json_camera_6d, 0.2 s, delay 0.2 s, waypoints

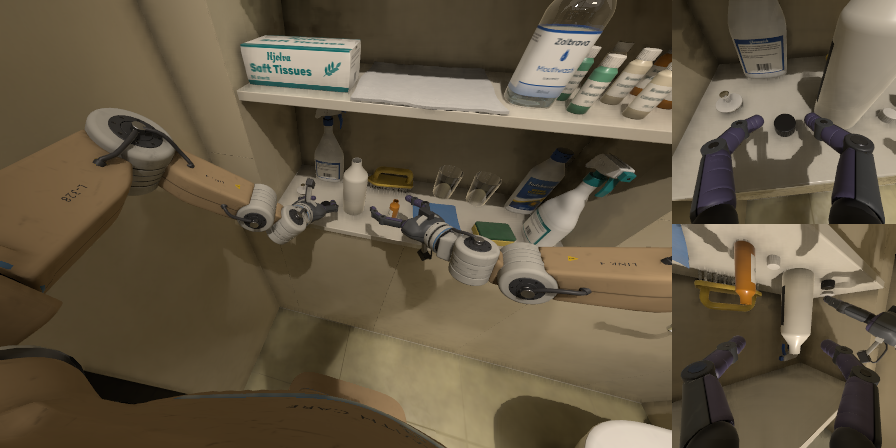R 144 -49 572, -38 -47 80, -92 29 -27, 90, tips 0 -54 146, 0 52 147. L -42 -73 699, 28 -32 90, 95 24 -21, 47, tips 0 32 146, 0 -32 146. Camera 522, 0 -67 -74
{"right": {"position": [0.144, -0.049, 0.572], "rotation": [0.107, 0.833, 0.543, -0.917, 0.293, -0.270], "gripper": 0.090, "thumb": [0.000, -0.054, 0.146], "index": [0.000, 0.052, 0.147]}, "left": {"position": [-0.042, -0.073, 0.699], "rotation": [0.145, -0.918, -0.370, 0.949, 0.235, -0.212], "gripper": 0.047, "thumb": [0.000, 0.032, 0.146], "index": [0.000, -0.032, 0.146]}}

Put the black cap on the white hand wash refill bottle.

{"right": {"position": [0.144, -0.049, 0.572], "rotation": [0.115, 0.840, 0.530, -0.917, 0.295, -0.269], "gripper": 0.090, "thumb": [0.000, -0.053, 0.147], "index": [0.000, 0.053, 0.147]}, "left": {"position": [-0.038, -0.065, 0.722], "rotation": [0.144, -0.919, -0.366, 0.949, 0.234, -0.213], "gripper": 0.048, "thumb": [0.000, 0.032, 0.146], "index": [0.000, -0.032, 0.147]}}
